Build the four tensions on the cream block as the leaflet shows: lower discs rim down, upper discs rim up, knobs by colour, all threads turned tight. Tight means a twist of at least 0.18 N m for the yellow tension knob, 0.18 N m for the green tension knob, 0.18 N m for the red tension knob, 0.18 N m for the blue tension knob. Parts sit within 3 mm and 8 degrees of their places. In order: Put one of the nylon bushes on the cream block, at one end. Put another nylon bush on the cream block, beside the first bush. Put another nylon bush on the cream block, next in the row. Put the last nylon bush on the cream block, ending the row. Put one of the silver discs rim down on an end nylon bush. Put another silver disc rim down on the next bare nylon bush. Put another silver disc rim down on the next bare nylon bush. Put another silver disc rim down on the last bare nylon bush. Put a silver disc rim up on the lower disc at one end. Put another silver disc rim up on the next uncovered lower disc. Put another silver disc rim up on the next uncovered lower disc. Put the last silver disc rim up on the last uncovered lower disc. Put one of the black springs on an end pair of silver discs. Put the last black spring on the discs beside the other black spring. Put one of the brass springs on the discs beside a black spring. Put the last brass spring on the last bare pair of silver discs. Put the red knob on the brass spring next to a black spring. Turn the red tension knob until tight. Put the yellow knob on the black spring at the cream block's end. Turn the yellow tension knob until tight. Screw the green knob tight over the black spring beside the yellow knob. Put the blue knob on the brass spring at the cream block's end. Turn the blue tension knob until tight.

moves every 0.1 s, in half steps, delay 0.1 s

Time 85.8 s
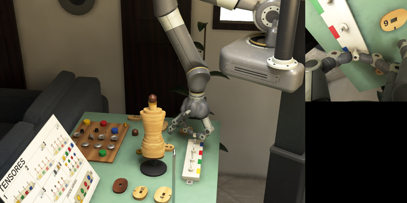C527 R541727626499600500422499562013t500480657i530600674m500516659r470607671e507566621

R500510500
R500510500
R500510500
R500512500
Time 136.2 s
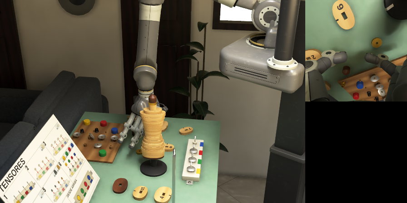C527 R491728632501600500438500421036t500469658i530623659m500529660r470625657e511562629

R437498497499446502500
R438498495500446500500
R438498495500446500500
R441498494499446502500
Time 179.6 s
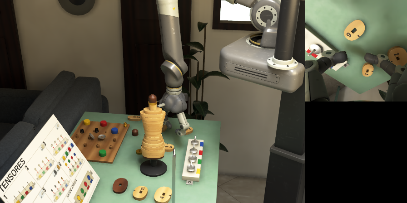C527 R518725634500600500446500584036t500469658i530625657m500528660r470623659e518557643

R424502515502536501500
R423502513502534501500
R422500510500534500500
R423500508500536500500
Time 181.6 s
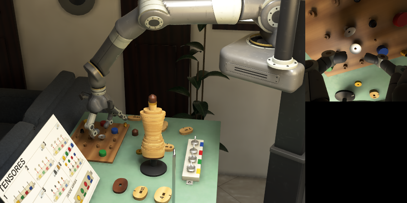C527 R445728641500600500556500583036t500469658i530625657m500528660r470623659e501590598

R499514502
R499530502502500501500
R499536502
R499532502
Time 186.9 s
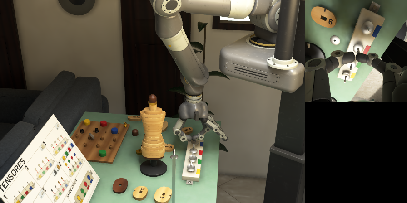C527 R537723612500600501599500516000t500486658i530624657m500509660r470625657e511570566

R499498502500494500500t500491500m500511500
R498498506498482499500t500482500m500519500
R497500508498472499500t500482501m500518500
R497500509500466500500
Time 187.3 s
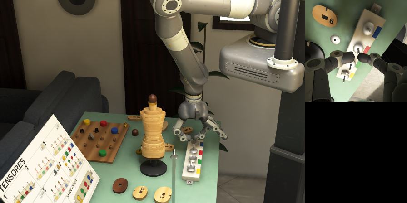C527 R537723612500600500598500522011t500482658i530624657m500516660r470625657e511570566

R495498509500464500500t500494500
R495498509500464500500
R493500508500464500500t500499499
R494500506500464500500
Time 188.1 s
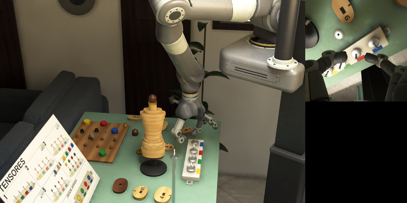C527 R534723615500600500571500570036t500469658i530624657m500528660r470625657e513575560

R485504499499464502500
R482506498499464502500
R477510494502464501500
R474514491502464501500
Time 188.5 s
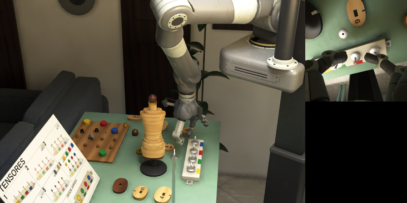C527 R531724615500600500548500587036t500469658i530624657m500528660r470625657e514578556

R471520485500464500500
R470526483500466500500
R474530484500474500500
R481534487500482500500
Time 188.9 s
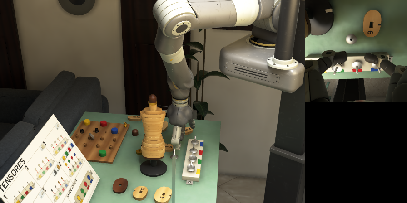C527 R524728612500600500522500597036t500469658i530624657m500528660r470625657e516582551

R490526492
hold
R500500500499500502500
hold
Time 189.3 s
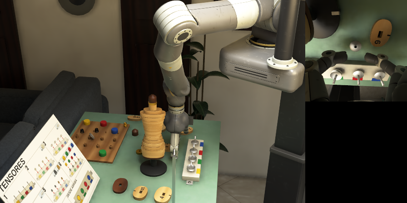C527 R522734611500600500514500599036t500469658i530624657m500528660r470625657e516587550

hold
R500502500
R498508499500504500500
R496516499500508500500
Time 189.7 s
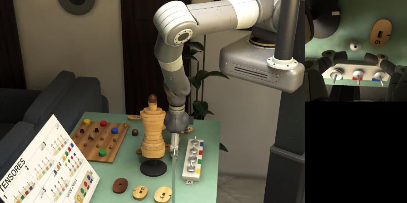C527 R522734611500600500514500599036t500469658i530624657m500528660r470625657e517587550

R497520501501510498500
R499522502501510498500
R498522499
R498518499
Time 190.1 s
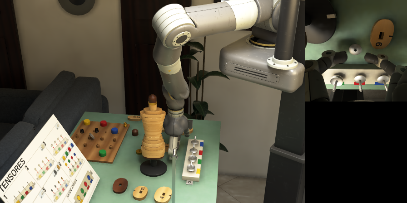C527 R521738611501600500521500598036t500469658i530624657m500528660r470625657e515590551

R496512501
R495508502
R495504502
R497502501
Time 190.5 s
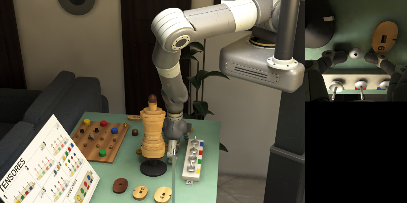C527 R520741611501600500521500598036t500469658i530624657m500528660r470625657e515592552

R498504499
R500506500
hold
hold
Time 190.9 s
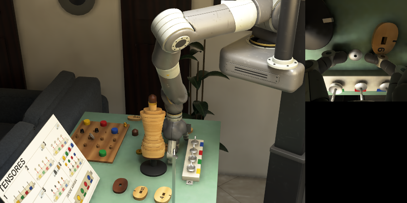C527 R520742611500600500522500598036t500469658i530624657m500528660r470625657e515593552

Rt500505500m500495500
hold
Rt500505500
Rt500504500m500496500
Rm500496501
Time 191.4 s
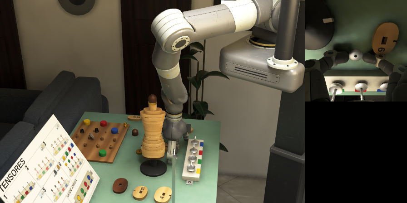C527 R520742611500600500522500598027t500473657i530624657m500524659r470625657e515593552

Rt500498501m500496501
Rm500496501
Rt500500499i500500501m500499499r500499501
Rt500503499i500496504m500497498r500496504
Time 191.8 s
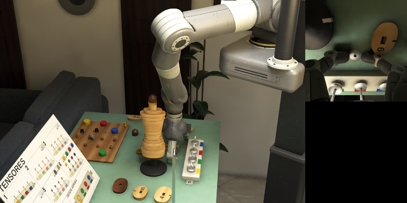C527 R520742611500600500522500598024t500473658i530624657m500520660r470625657e515593552

Ri500493506m500497498r500493506
Rt500504499i500493506m500495498r500493506
Ri500492506r500492506
Ri500492506r500492506
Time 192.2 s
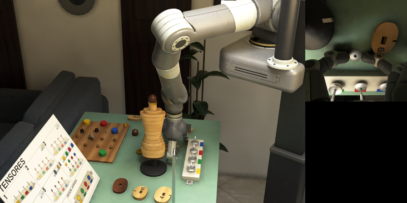C527 R520742611500600500522500598023t500474657i530620661m500521659r470620661e515593552

Rr500492506
Rt500504499i500492506m500494498r500492506
R499500497497498501500
R499496497497496501500i500492506r500492505
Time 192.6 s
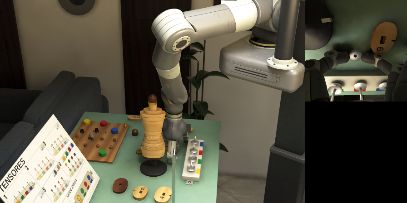C527 R520742611501600502521498598023t500474658i530616664m500521660r470616664e515593552

R501490496496492501500i500492505r500492505
R503482497496488501500i500492505r500492505
R504472501497490501500i500492505r500492505e505482493
R509460505497498501500i500492505r500492505e503472499
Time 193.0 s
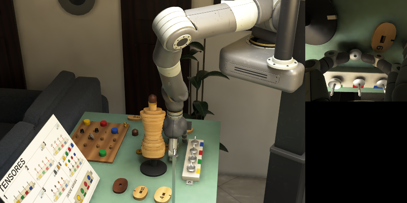C527 R520738611500600501515499599023t500474658i530607670m500521660r470607670e516591551

R516458514498510499500i500492505r500492505
R522468523500524500500i500494503r500493504
R525478526500532500500
R523486525500534500500
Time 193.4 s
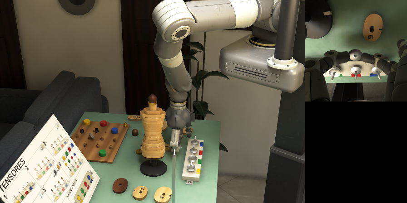C527 R524730614500600500526500596023t500474658i530599675m500521660r470599675e515585552

R519490524500536500500i500498501
R512490519500536500500
R507490515501536498500
R502492511501536498500
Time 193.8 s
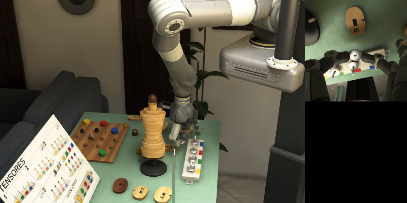C527 R528728619500600500552500586023t500474658i530597676m500521660r470597676e512582558

R497492508500536500500
R496492505500536500500
R495492502500536500500
R494492500500536500500
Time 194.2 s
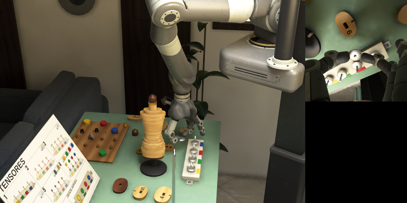C527 R527726621500600500574500568023t500474658i530596676m500521660r470597676e510577565

R495494496500536500500
R497496497500536500500
R499496497500536500500
R503498497500536500500e498488512
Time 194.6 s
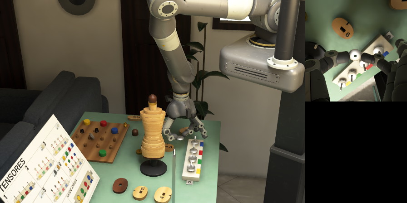C527 R526725620500600500590500544023t500474658i530596676m500521660r470597676e509573569

R508500496500536500500
R510502497500536500500
R511502500500536500500
R515504501500536500500
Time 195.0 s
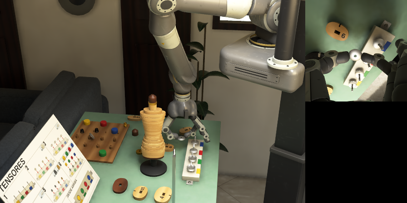C527 R528725619500600500599500517023t500474658i530596676m500521660r470597676e508571573

R516508502500536500500
R517512500500534500500
R513516500500526500500
R510518502500518500500
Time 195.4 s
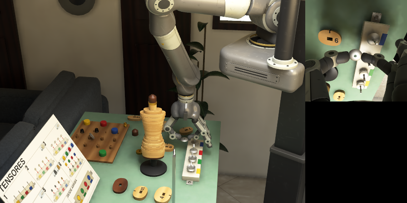C527 R531727619500600500600500490023t500474658i530596676m500521660r470597676e507572576

R506516500498510499500
hold
R500502500500500500500
hold
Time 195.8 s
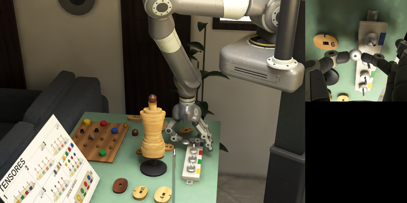C527 R532730619500600500599500484023t500474658i530596676m500521660r470597676e506575579

hold
R499510502
R501522503
R501528503
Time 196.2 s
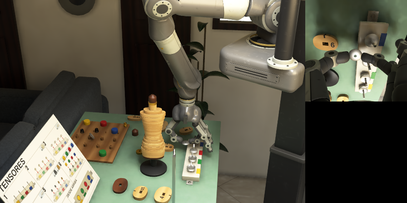C527 R532732620500600500599500484023t500474658i530596676m500521660r470597676e506576578

R503524503
R501514503
hold
hold
